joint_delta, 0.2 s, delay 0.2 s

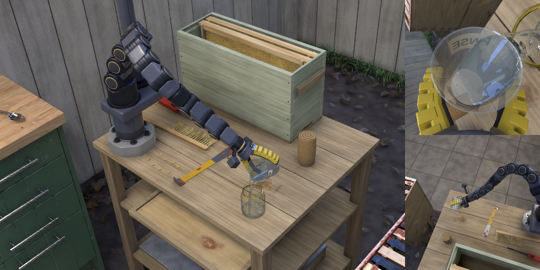R joints -19 15 31 27 153 6 45, 533 73 130, 70 32 -64, -53 -36 -77, 56. Camera 1282 -848 1178, -58 54 -61, 72 69 -8

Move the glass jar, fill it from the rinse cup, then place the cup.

R495500516498442503588490
